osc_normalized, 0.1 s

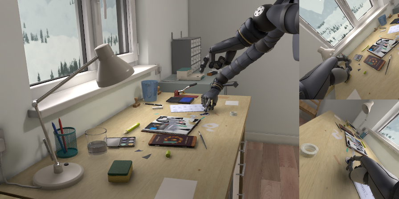R 192 -623 -6, 19 9 -98, 86 46 21, 0, tips 33 78 94, 29 111 121, 5 40 64, -10 37 59, -22 37 54. L 470 -30 312, 14 -16 -98, -63 75 -21, 0, tips 32 -78 95, 29 -110 121, 5 -40 64, -10 -38 59, -22 -37 55. Camera 925 796 474, -26 -93 -24, -96 28 -4

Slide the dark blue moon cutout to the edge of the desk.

[-0.020, 0.046, -0.001, 0.003, -0.004, 0.000, 1.00, 0.000, 0.000, 0.000, 0.000, 0.000, 0.000, 0.000, 0.000, 0.000, 0.000, 0.000, 0.000, 0.000, 0.000, 0.000, 0.000, 0.000, 0.000, 0.000, 0.000, 0.000, 1.00, 0.000, 0.000, 0.000, 0.000, 0.000, 0.000, 0.000, 0.000, 0.000, 0.000, 0.000, 0.000, 0.000, 0.000, 0.000]
